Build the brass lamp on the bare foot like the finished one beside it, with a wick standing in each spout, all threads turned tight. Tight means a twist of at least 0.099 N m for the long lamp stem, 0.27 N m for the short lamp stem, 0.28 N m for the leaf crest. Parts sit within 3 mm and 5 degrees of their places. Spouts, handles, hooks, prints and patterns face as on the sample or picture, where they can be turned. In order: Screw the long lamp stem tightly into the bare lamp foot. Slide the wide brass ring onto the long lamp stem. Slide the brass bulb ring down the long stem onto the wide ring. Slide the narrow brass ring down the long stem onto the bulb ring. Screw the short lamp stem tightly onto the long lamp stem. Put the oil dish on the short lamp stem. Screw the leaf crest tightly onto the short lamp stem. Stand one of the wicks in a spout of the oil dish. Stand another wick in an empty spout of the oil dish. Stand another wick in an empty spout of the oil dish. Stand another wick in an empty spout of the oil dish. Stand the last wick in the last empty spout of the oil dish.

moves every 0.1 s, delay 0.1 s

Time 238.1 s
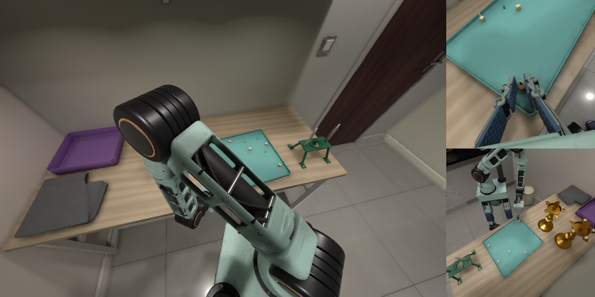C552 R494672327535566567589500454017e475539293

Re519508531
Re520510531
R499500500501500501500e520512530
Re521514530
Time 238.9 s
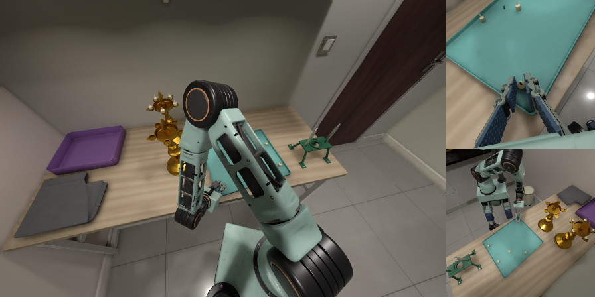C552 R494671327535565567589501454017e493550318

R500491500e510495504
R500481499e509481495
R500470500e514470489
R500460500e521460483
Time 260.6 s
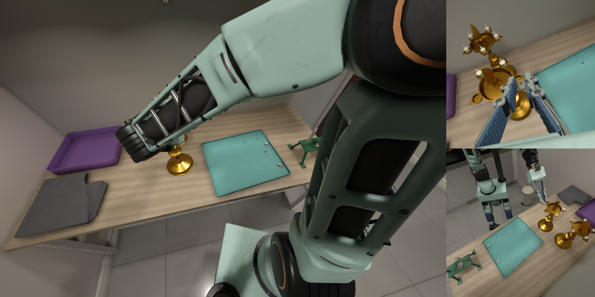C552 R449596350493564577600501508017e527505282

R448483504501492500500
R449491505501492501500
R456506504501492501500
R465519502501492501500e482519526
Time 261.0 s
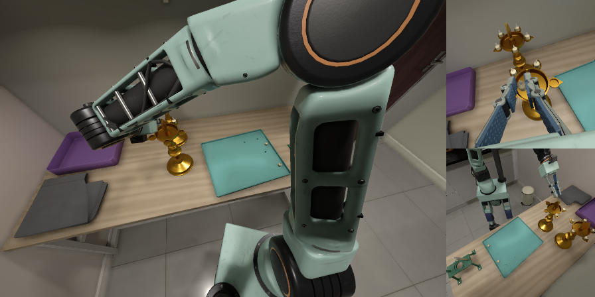C552 R428592351485563576598500519017e518511292

R480526501500493501500
R493526501500494501500
R500520499500495501500
R500513499500496500500
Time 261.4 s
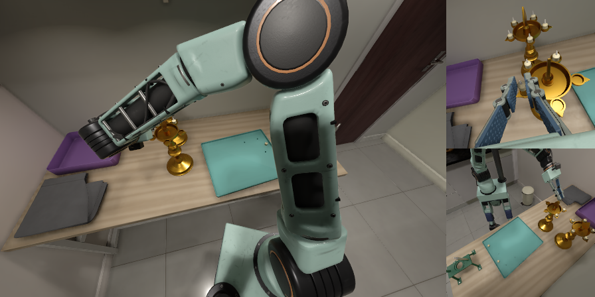C552 R423603351478563574596501528017e515516299

R500505500
hold
R501500500
hold
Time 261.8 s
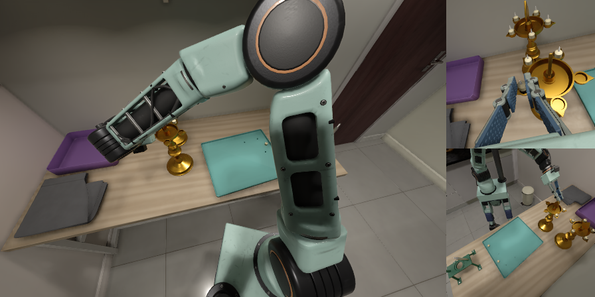C552 R423604352477563574596501529017e515516299

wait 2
R500501500
R500503501
R499505501
R499506500501500500500
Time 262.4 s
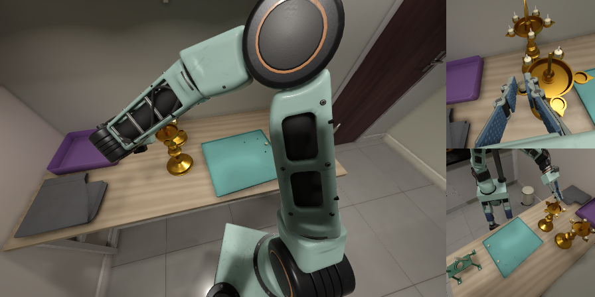C552 R423605352477563574596501529017e515517300

R500506500
R500506499
R500505500
R500503500
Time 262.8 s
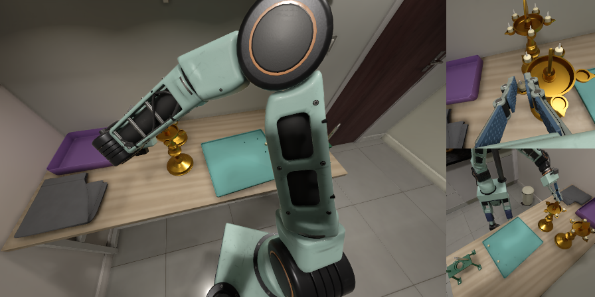C552 R423607352477562575596500529017e514518300

hold
hold
R500501500500500500514
hold
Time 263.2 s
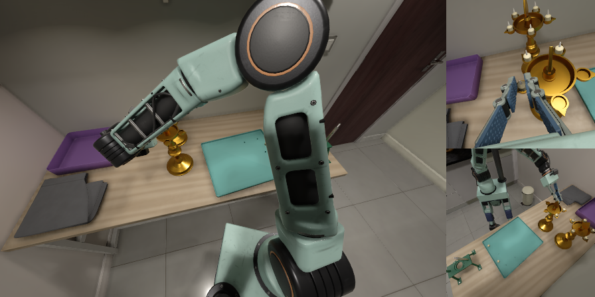C552 R423608352477562575596500529017e514518301

hold
hold
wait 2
R501497496
R503493492
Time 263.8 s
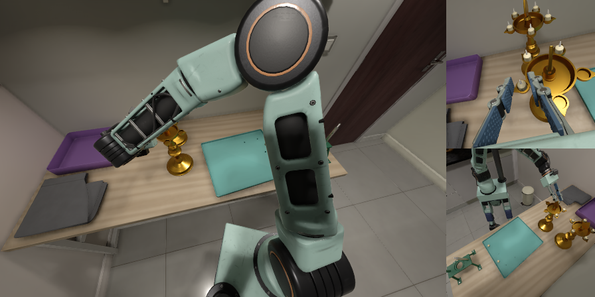C552 R423608352477562575596500529031e514518300

R506486485
R512482480500501500500
R527484483500504500500e518481476
R542489491500507500500e524480473
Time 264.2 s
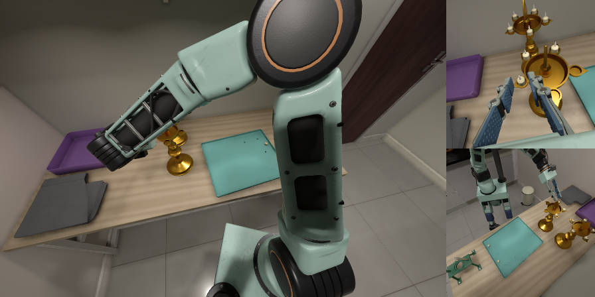C552 R427602345477562575596501528031e519511292

R552498504499510500500
R553505513499513500500
R553510519500514499500
R553513521500514499500
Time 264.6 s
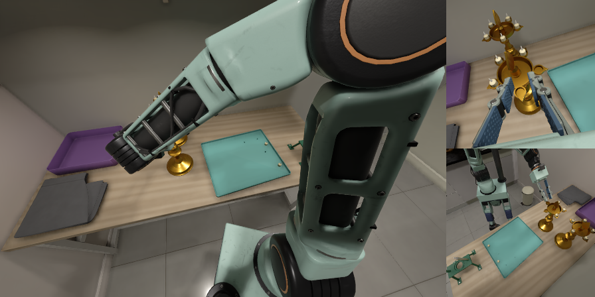C552 R449602347489562577599501513031e527506283

R552514522500514500500
R550514522500514500500e509502507
R550516522500515499500
R549517522499514499500
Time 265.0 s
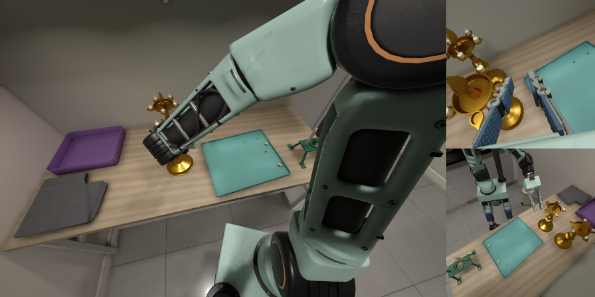C552 R471608357505562578600501493031e531506285

R549518522500514500500
R550519522500514500500
R547521522500514500500
R548522522500514500500
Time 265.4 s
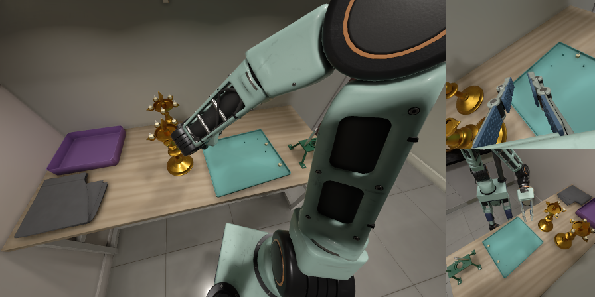C552 R492616367521563575596501472031e534509292

R547523521500514500500e511515526
R546523520500513500500e513517526
R546525520500513499500
R544526519500514500500
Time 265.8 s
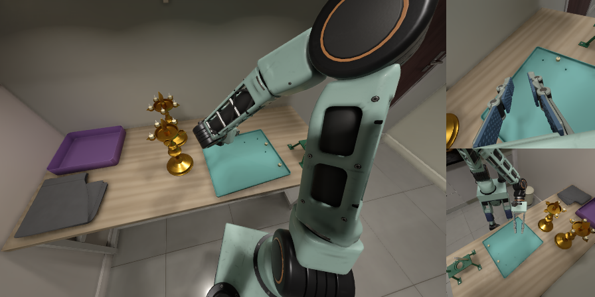C552 R513626376536563569588501453031e539516303

R545528520500514500500
R545528520500514500500
R545528520500513500500
R544529520500513500500e514528524
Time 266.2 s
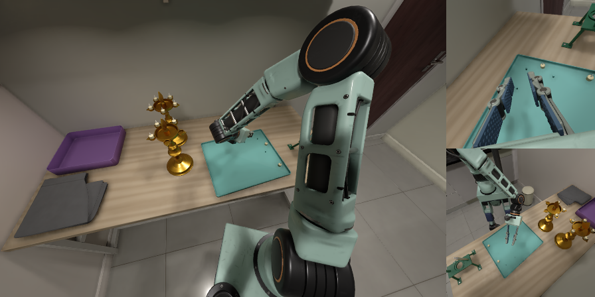C552 R532638385550563560576501435031e543526314

R544529519501514500500e515529523
R544529519501514500500e514530522
R540527518500513500500
R536526516500513500500
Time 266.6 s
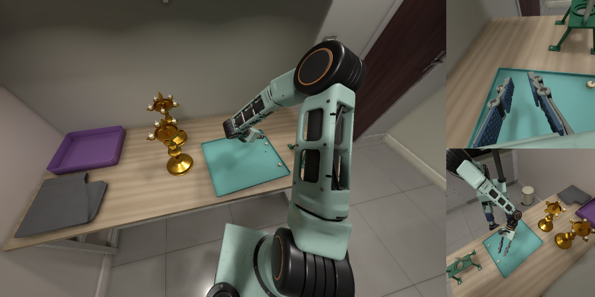C552 R551651394561563548561501421031e549539324

R527524511500512500500
R519521508500510500500
R509515504501507500500
R503510502501504500500
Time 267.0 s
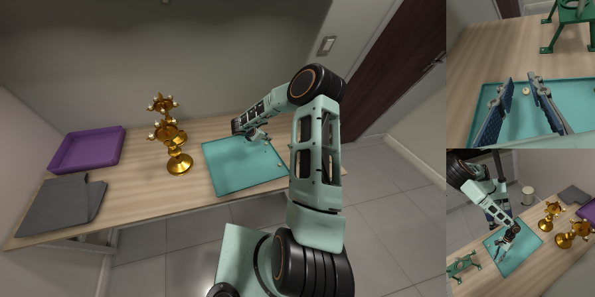C552 R562661398568563537547500412031e549550330

R500506500
hold
hold
hold
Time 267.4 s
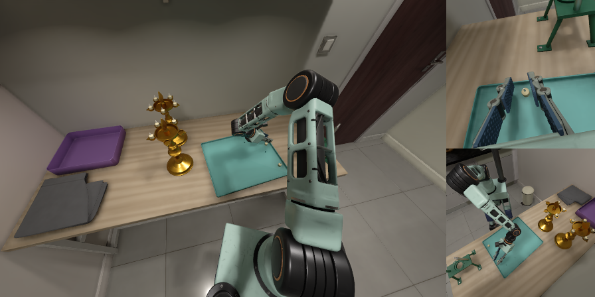C552 R562663398569563536545501411031e549551330

R499505500
R499511500499500500500
R499517500
R500518500e502515506
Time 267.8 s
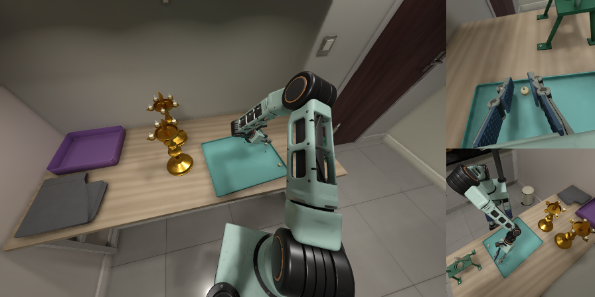C552 R562666398569563535545500411031e548554332

R500515499
R501509500
R500504500
R500501500
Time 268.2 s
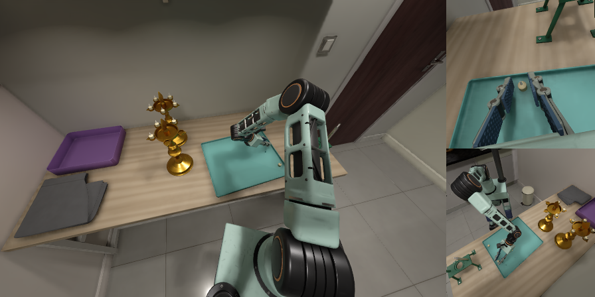C552 R562671398569563535545500411031e549558333

hold
R500500500500500500483
hold
hold
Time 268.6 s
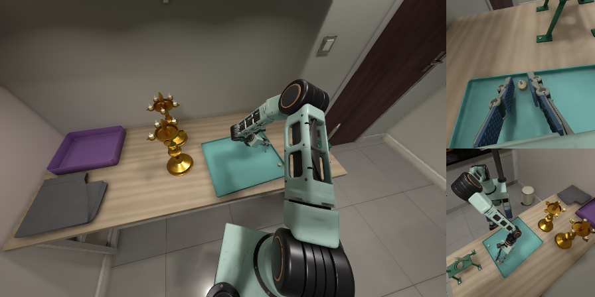C552 R562672398569563535545500411019e549558333

hold
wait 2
R500495500
R499489500
R496480499500499500500
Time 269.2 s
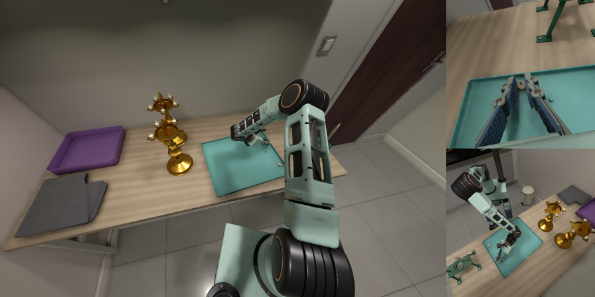C552 R562670398569563535545500411017e549556333

R492473497500498500500
R482467494500494500500
R472463491500491500500e496467483
R465464488500489500500
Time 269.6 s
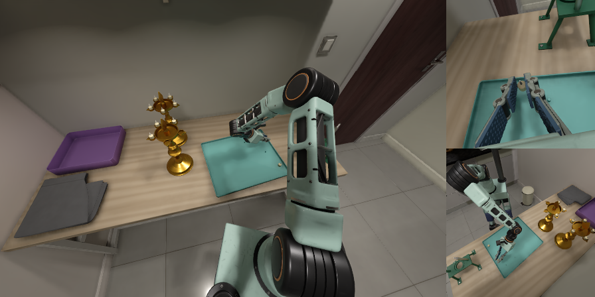C552 R556658396566563540551501414017e547544327

R463466487500488500500
R459466487499487500500
R460467487499487500500
R459468486500487500500e492474478
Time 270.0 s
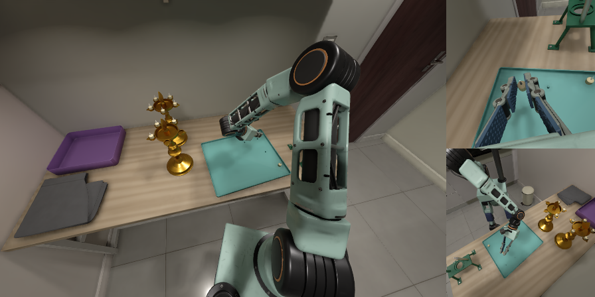C552 R540643391558563551566500425017e543530317

R458469485500487500500
R457470486500487500500
R457470486500487500500
R457472486500487500500
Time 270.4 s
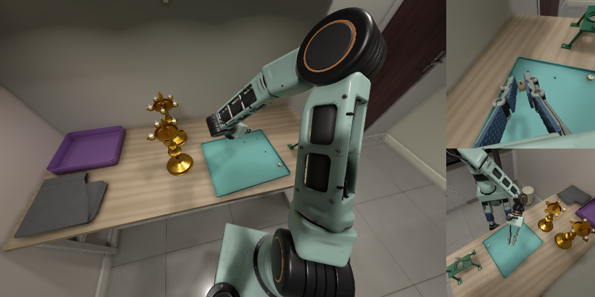C552 R521629384546563562580501440017e539519307

R457474486500487500500
R456475485499487500500e493485480
R454476485499486500500e494487481
R455478485500487500500e493489482
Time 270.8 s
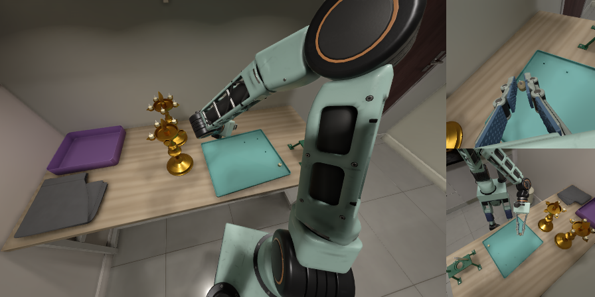C552 R502617377533564570590500457017e536512298

R453479484500487500500e492491484
R452481484500487500500
R451482484500486500500
R452484484500486501500
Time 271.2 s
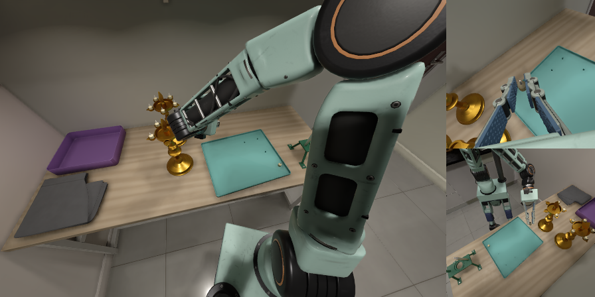C552 R481609370518564575597500476017e532509292

R451483483500486501500
R454486484500487500500
R458489486500487500500e495500500
R466495489500488501500e498502503
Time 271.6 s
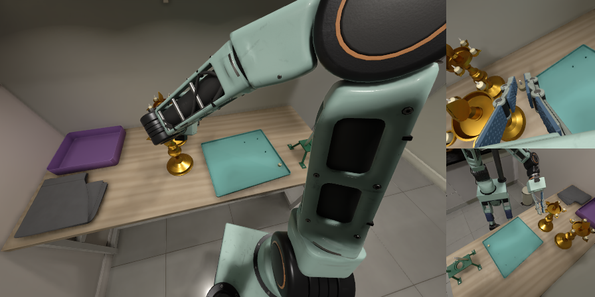C552 R461602363503564577600500496017e529508289

R474501491500489501500
R484506494500492500500
R494508498500495500500
hold
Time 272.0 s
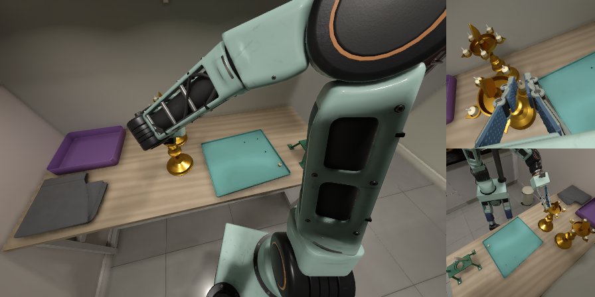C552 R451603359492564577600500510017e528509291

R501501500
hold
R500500500
hold
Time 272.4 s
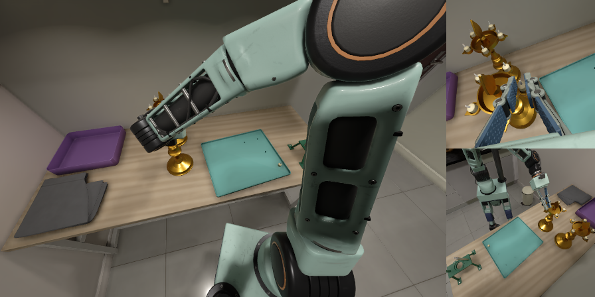C552 R451604359491564577599501511017e528509291

R500503501
R500505501501500500500
R500506501
R500506500
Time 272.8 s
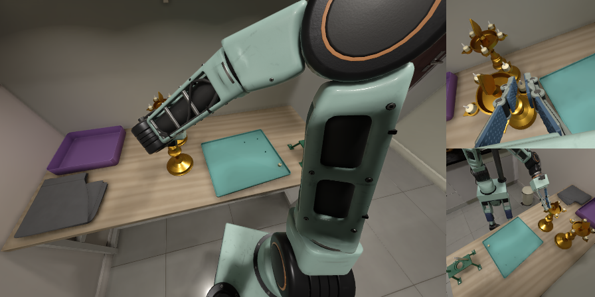C552 R451605360491563577599501511017e528510292

R500506500
R500506500
R500505500
hold
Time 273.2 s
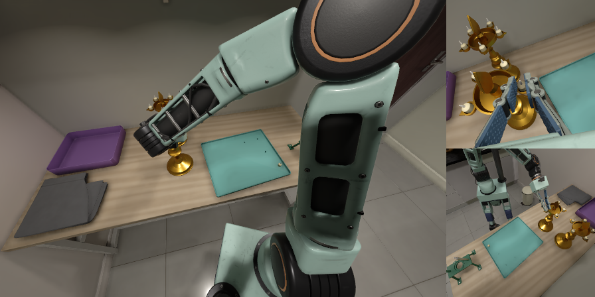C552 R451608360491563577599501511017e527511294

hold
R500501500500500500514
hold
hold
hold
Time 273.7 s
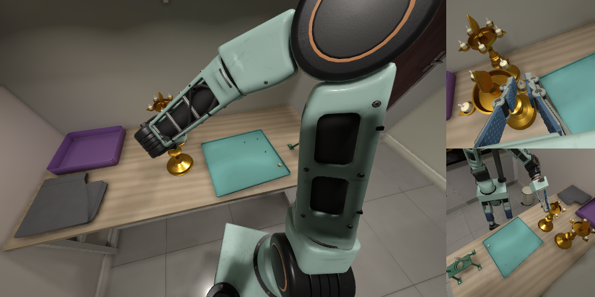C552 R451608360491563577599501511029e527511294

hold
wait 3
R500497496
R502494492
R508490486500501499500
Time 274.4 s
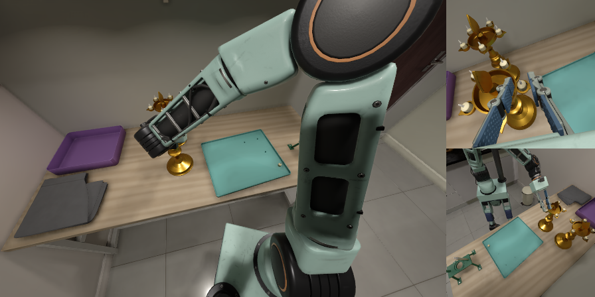C552 R451607359491563577599501511031e527510292

R516491482500502499500
R530499485500505500500
R542509491499509500500
R549517497499512500500e507496491
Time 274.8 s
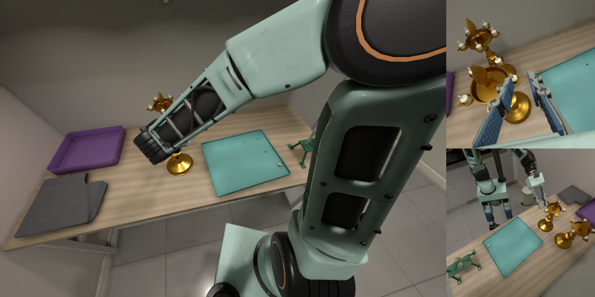C552 R461605353495563578600501506031e530505281

R551520500499513500500e506500501
R550522502499514500500e505502507
R550523503499514499500
R548523504500514499500
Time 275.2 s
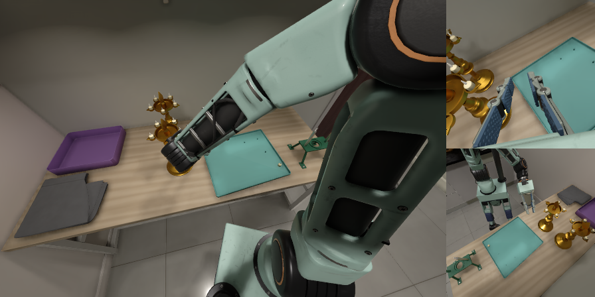C552 R483614353510564577599501487031e532505283

R550523504500514500500
R548523504499514500500
R549523503499514499500
R548523503500514500500e511512522
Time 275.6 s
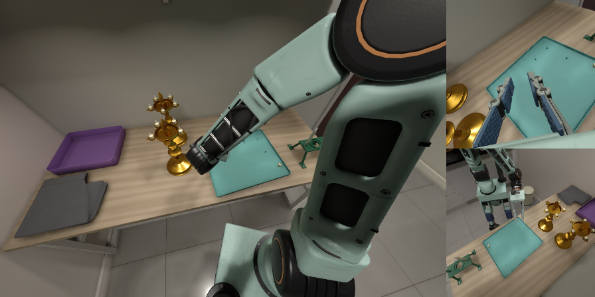C552 R504624355526564572594500466031e535508290

R550523503500514500500e513513523
R549523503499513500500e514514522
R549523504499513500500
R549524503500514500500
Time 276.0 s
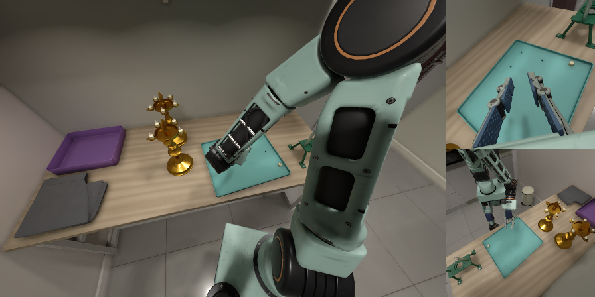C552 R526634356539564565586500448031e541514300

R548523503500514500500
R548522503500514500500
R549523503500514500500
R548523503500513500500e522520517
